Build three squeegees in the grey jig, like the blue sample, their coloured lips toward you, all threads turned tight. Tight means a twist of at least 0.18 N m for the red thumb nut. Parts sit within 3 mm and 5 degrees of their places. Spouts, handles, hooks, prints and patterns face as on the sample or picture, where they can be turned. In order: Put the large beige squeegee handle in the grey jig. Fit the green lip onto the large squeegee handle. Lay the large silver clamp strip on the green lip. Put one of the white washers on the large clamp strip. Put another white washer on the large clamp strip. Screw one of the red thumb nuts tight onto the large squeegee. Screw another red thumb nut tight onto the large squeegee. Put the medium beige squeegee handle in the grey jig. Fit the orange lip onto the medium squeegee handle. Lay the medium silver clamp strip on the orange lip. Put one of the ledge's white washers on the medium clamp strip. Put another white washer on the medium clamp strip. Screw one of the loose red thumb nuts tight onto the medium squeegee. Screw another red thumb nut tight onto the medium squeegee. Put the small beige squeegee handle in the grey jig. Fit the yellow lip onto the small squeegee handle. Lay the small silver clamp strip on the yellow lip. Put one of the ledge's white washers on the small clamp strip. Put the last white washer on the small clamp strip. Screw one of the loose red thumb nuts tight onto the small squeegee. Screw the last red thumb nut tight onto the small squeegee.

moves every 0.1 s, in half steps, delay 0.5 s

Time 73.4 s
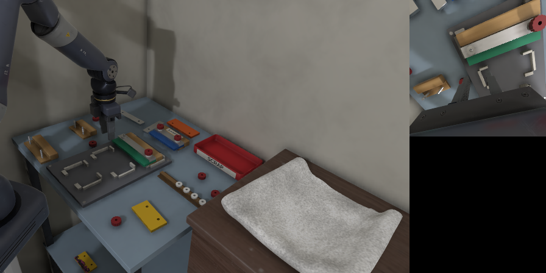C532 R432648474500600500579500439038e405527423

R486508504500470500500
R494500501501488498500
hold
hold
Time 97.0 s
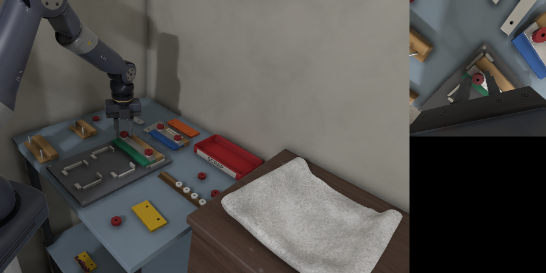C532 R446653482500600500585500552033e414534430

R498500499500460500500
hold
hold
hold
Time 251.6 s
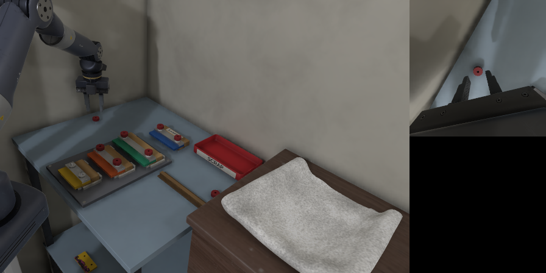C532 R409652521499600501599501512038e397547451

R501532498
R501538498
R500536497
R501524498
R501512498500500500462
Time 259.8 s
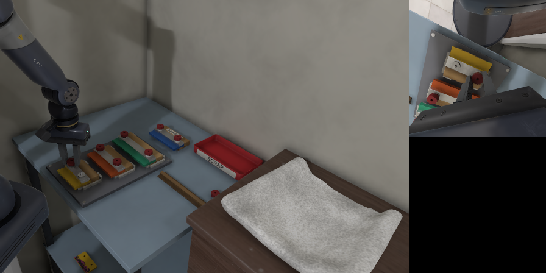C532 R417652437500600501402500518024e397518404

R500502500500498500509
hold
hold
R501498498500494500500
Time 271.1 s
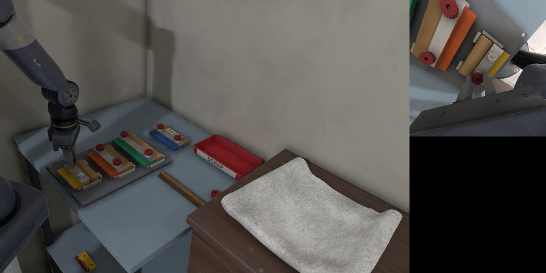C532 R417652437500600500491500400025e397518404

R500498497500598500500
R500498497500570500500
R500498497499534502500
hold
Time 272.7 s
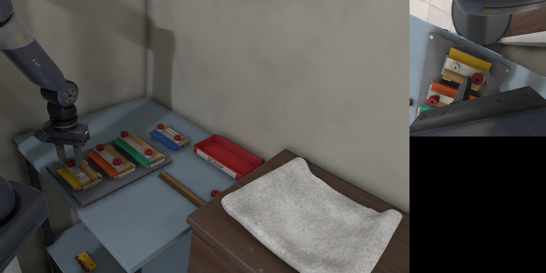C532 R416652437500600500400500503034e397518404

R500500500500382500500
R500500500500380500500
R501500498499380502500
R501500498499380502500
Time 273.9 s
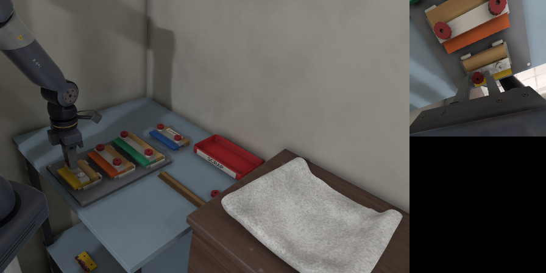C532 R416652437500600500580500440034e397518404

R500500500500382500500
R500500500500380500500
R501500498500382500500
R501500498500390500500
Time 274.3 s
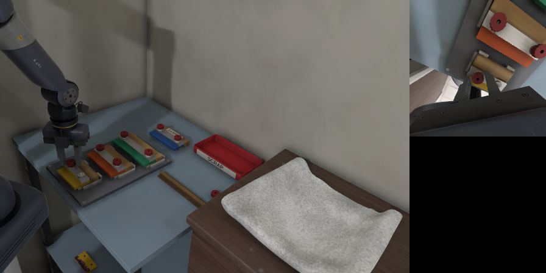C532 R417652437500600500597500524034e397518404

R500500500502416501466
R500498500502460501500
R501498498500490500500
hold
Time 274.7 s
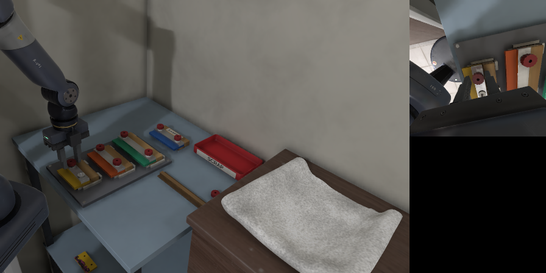C532 R417652437500600500543500590034e397518404

hold
hold
R500500500500520500500
R500500500500552500500
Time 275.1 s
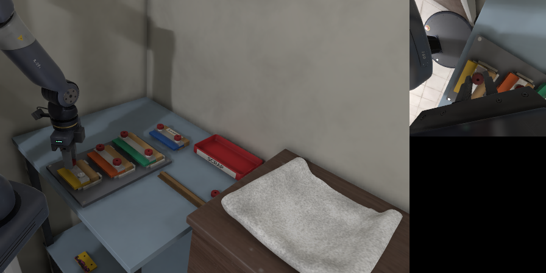C532 R417652437500600501495499600025e398518404

R500500500500584500500
R500498500500606500500
R498498499500616500500
R498500499498620499500
R500500497497618500500
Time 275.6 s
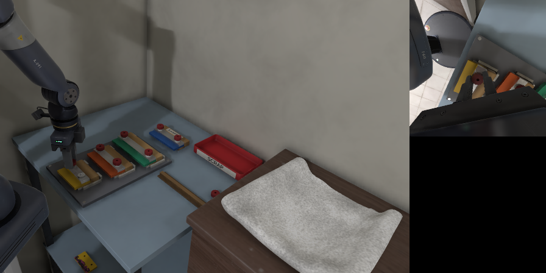C532 R417652437500600501507499600025e398518404

R500498497499618502500
R500498497500618500500
R498498499500620500500
R498500499499622502500
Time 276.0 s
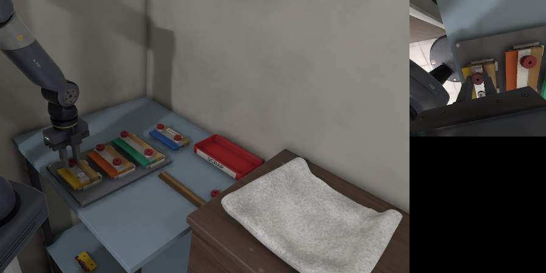C532 R417652437500600501575499566025e397518404

R498500499499620502500
R500498497499622502500
R500498497500620500500
R498498499500620500500
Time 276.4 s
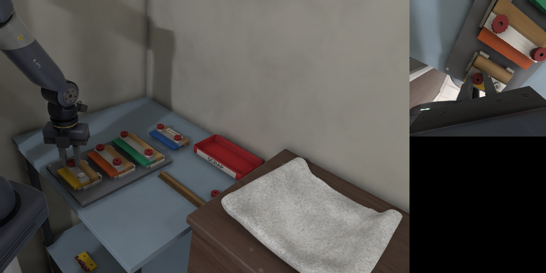C532 R417652437501600501599499483025e397518404

R498498499500620500500
R498500499500616500500
R500500497500616500500
R501498498499618502500
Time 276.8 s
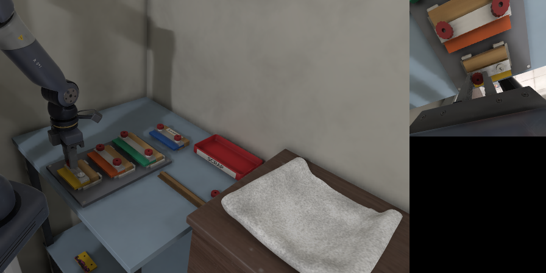C532 R417652437500600500549500413025e397518404

R501498498499622502500
R498500499500610500500
R498500499498598499500
R498498499500570500500
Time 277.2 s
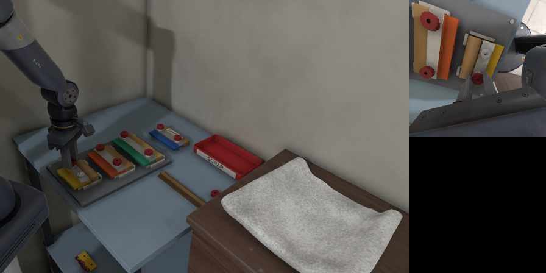C532 R417652437500600501464501407025e397518404

R498498499500534500500
hold
hold
R501498498499526502500
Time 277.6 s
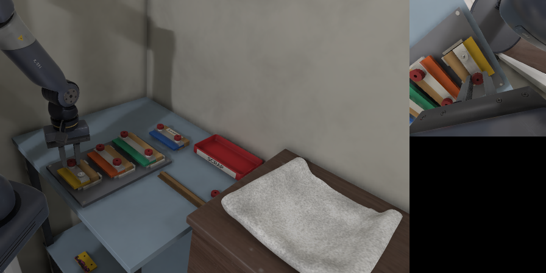C532 R417653437500600501406500466025e397518404

R501498498499552502500
R500498500500564500500
R498498499500560500500
R500498500500538500500
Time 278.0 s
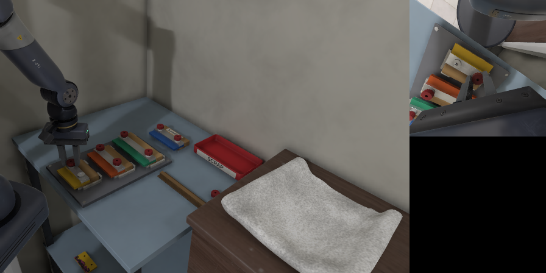C532 R417653437501600501401501489025e397518404

hold
hold
hold
R500500500500500500510
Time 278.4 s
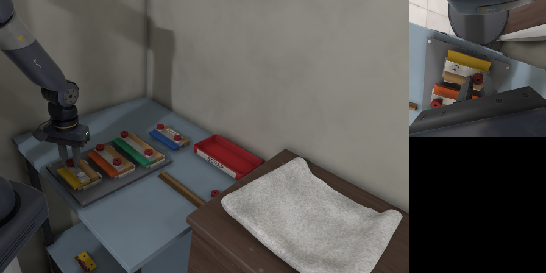C532 R417652437500600501403500525025e397518404

R500500500500500500508
hold
R501498498
R501498498500478500500
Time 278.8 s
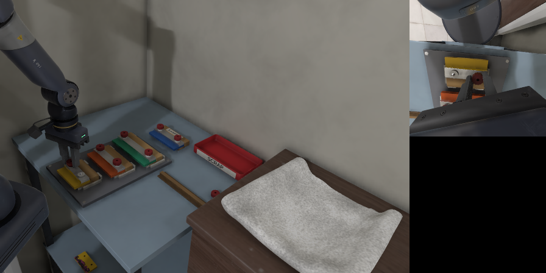C532 R417652437500600501407500536025e397518404

R500500497500442500500
R500500500500414500500
R500500500500400500500
R500500500500396500500
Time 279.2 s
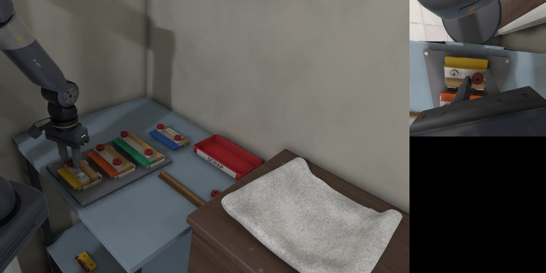C532 R417652437500600501407500536033e397518404

R500500500500396500500
R500500500500398500500
R500500500500402500500
R501500498500426500467
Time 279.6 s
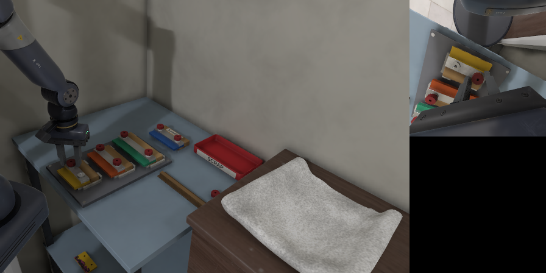C532 R417652437500600501402500480033e397518404

R501500498500464500500
R500500500500492500500
R498500499
hold
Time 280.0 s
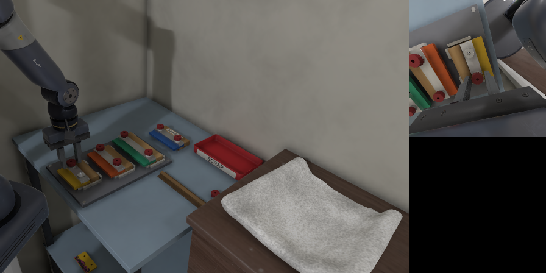C532 R417653437500600500442500418033e397518404

hold
R498500499500514500500
R498500499500538500500
R498500499499562502500
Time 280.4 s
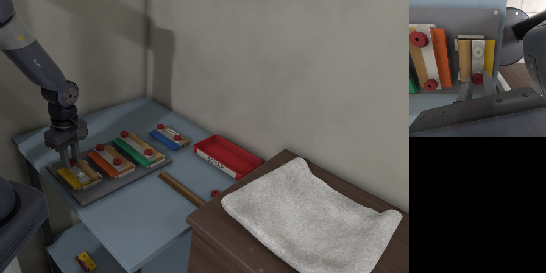C532 R417653437500600500456501410024e397518404

R498500499499578502500
R498500499500580500500
R498500499500572500500
R498500499500552500500
R500500500500526500500
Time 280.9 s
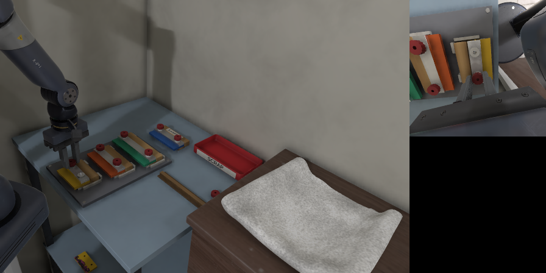C532 R417653437500600500435501424024e397518404

hold
hold
R498500499500500500510
R498500499500500500509
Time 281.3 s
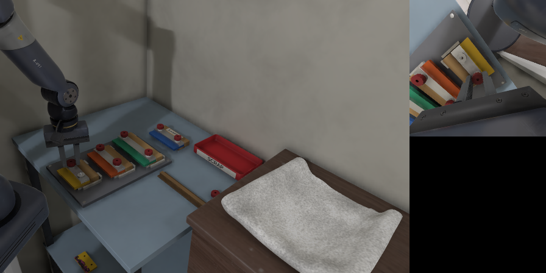C532 R417653437500600501406500465024e397518404

hold
hold
R503498500500494500500
R503500500500458500500
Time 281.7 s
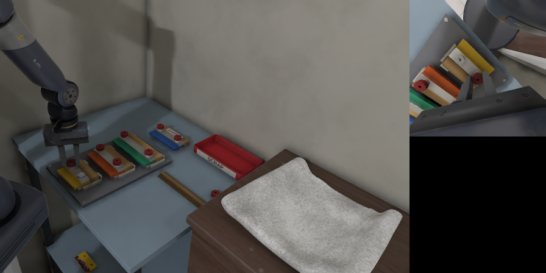C532 R417653437500600500405500468028e397518404

R500500500500420500500
R500500500500400500500
R500500500500394500500
R501500498500390500500
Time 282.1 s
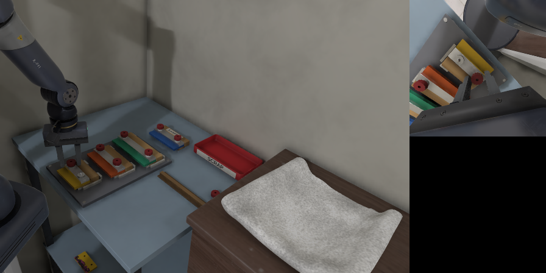C532 R417653437500600500406500466033e397518404

R501500498500390500500
R500500500500394500500
R500500500500404500467
R500500500500440500500
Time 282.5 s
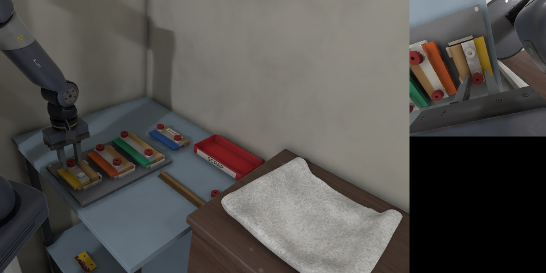C532 R417653437500600500448501414033e398518404

hold
hold
R498500499499504502500
R498500499499528502500
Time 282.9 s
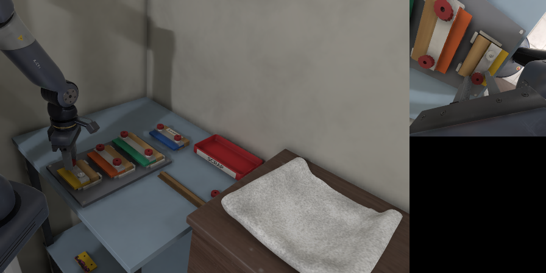C532 R417653437500600501524501403030e398518404

R500500497500556500500
R500500497500576500500
R500500497500590500500
R500500497499594502500
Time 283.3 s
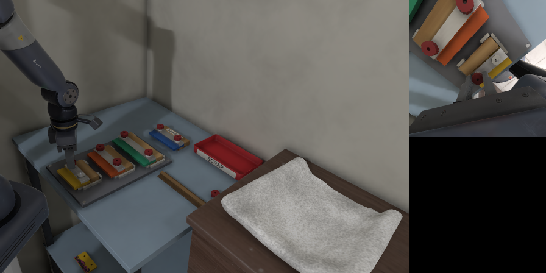C532 R417653437500600500532500405024e398518405

R500500497499596502500
R498500499500594500500
R498500499500592500500
R498500499500584500500
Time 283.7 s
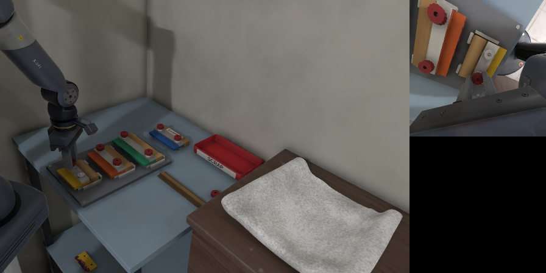C532 R417653437500600501480501402024e398518404

R500498497499570502500
R500498497499540502500
hold
R498500499500502500500
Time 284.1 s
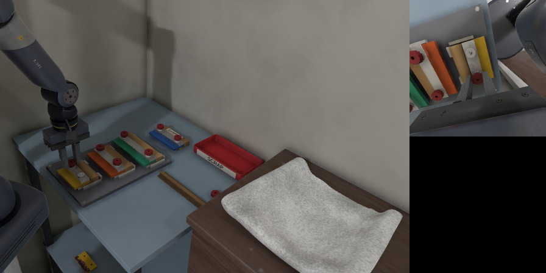C532 R417653437500600501421501438024e398518404

hold
hold
R498498499499500502510
R498498499500500500509
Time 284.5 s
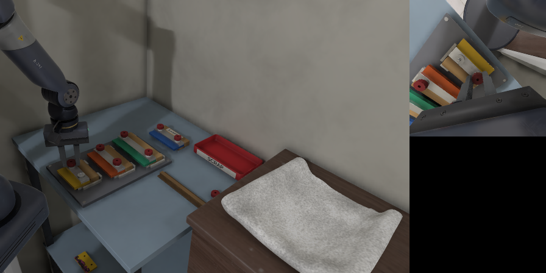C532 R417653437500600501405500468024e398518404

hold
R501500498
R503500500499492502500
R500500500499458502500
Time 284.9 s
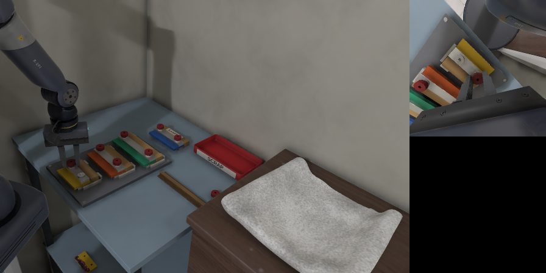C532 R417653437500600501405500468025e398518405

R500500500500422500500
R500500500500402500500
R500500500500396500500
R500500500500390500500
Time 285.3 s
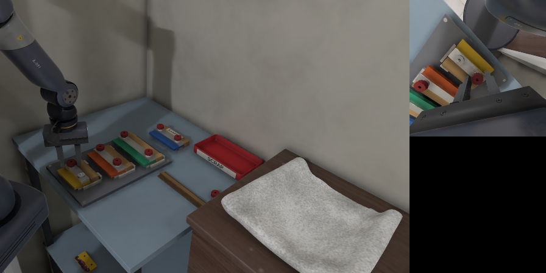C532 R417653436500600500406500466033e398518404

R501500498502390501500
R501500498502390501500
R500500500500392500500
R500500500500392500500
